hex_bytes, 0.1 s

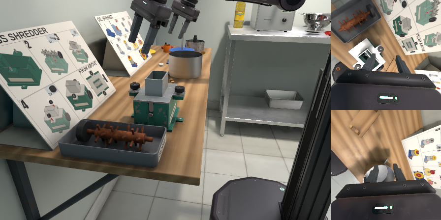R 45 146 1064, -37 93 5, -79 -34 52, 42. L -72 121 680, -36 93 9, -59 -30 75, 58. Base. Camera 351, 0 43 90, 100 -1 0

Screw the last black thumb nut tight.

done
